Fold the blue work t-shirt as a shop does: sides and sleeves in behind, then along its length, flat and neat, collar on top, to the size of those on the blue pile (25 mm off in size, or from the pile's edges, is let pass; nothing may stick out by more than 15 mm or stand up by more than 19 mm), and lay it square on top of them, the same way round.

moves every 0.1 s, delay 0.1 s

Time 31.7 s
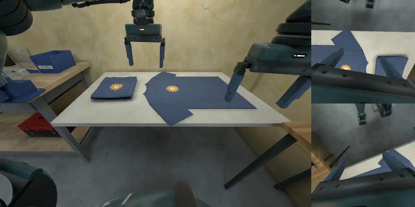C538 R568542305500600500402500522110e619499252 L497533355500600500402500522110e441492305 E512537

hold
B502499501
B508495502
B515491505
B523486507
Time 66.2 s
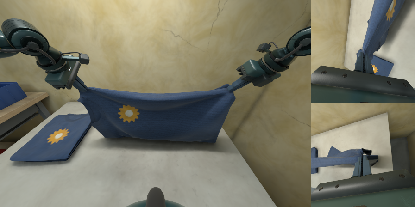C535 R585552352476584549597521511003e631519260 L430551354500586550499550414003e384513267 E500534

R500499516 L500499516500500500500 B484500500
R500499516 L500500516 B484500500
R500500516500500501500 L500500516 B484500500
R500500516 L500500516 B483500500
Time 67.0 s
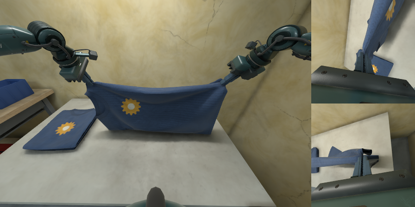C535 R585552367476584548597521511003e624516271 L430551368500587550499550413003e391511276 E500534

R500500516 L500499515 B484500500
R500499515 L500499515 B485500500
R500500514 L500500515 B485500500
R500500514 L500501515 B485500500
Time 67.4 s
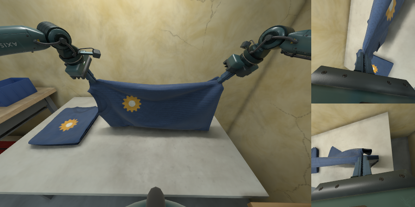C535 R585552374476584549597521511003e620515276 L430551375501586550499550414003e395511281 E500534

R500500513 L499500513 B486500500
R500499513 L500499512 B487500500
R500500513 L500500512 B488500500
R500500512 L500500512 B489500500
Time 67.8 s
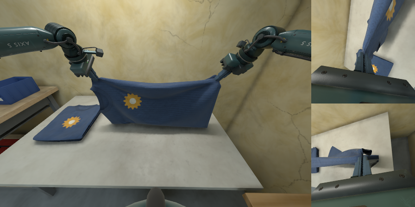C535 R585552380476584548597521511003e616515281 L430551381501587550499550413003e398511286 E500534

R500500510 L499500510 B489500500
R500499509 L500500509 B490500500
R500499508 L500499508 B491500500
R500500508 L500500508 B493500500
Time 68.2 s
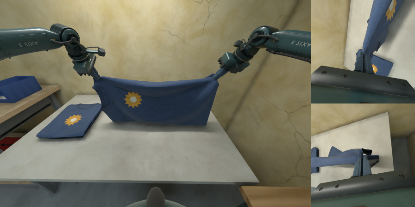C535 R585552384476584548597521511003e613515285 L430551386501586550499550414003e401512289 E500534

R500500507 L500501507 B494500501
R500500506 L500500505 B494500500
R500500504 L499499503 B495500500
R500499502 L500499502 B497500500
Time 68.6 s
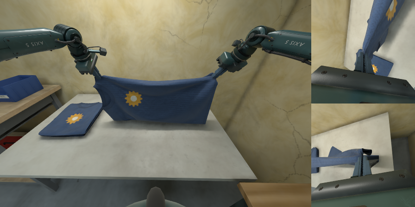C535 R585552387476584548597521511003e611515287 L430551388501586550499550414003e403512291 E500534

R500500502 L500500503
B499500500
hold
hold
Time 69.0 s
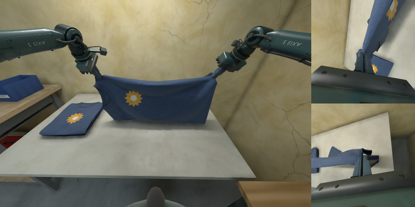C535 R585552388476584548597521511003e611516288 L430551389501586550499550414003e404513291 E500534

hold
hold
R500500500 L500500500
hold
